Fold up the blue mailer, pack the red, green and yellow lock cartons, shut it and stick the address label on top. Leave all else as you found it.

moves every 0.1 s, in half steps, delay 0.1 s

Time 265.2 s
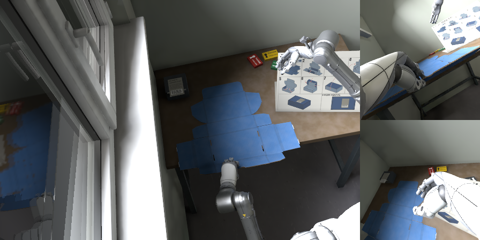C555 R563819517433566465489538592035t514525634i525576635m506576635r489577631e649825454 L504881434518582555502556417000t517458634i526444635m506443635r489444631e528897316

L526488518465500498500t503468485
L522502511482500499500t503468484
L515520500502502501500t503468484
L511534493518502501500t503468485e520508450
L506546494527502502500t503468485e514506427
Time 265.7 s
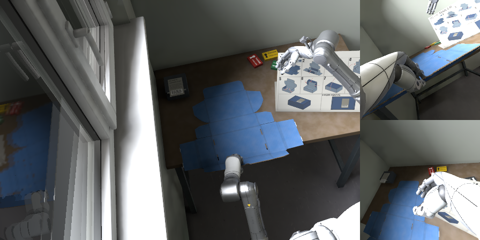C555 R563819517433566465489538592035t514525634i525576635m506576635r489577631e649825454 L509881436519587545503545411000t517458634i526443635m506442635r489445631e526896326

L503550497530502503500t503468485e518504428
L502552501532502504500t503468484e523504440
L503548505532502504500t503468484m500509496
L503544505530502505500t503468484
L501530504518500503500t503468484
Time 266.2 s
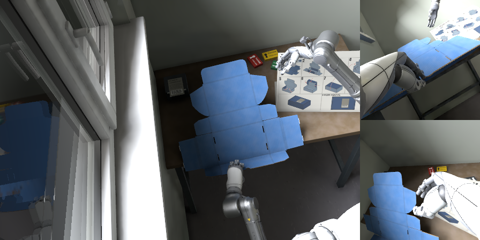C555 R563819517433566464489538592035t514525634i525576635m506576635r489577631e648825454 L509890436517570569500570429000t517458634i526444635m507443635r489445631e532897308

Lt503468484
L501504502500500500500t503468485
L501504502t503468485
Lt503468485
R499502498 Lt503467485
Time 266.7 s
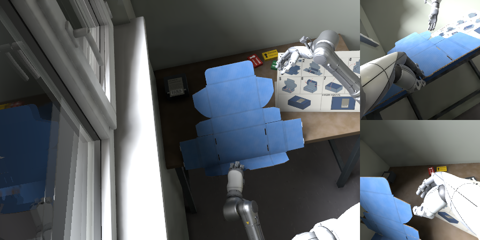C555 R563819517433566465489538592035t514525634i525576635m506576635r489577631e648825454 L509893437516566573500574433000t517458634i526444635m508443635r489445631e531896304

R480520492498500501500 Lt503467485
R459538485494498500500 Lt503467485
R448546473 Lt503467485
R449544463 Lt503467484
R454542459 Lt503467484
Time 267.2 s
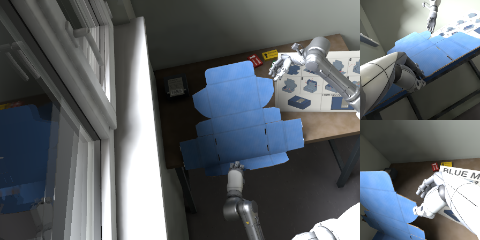C555 R553828512434565462488541590035t514525634i525576635m506576635r489577631e643830452 L509893437516566573500574433000t517458634i526444635m508443635r489445631e531896304

R454540459e483530486 Lt503467484
R463534465 Lt503468484
R472524475 Lt503467484
R485512487 Lt503467484
R495504494 Lt503468484
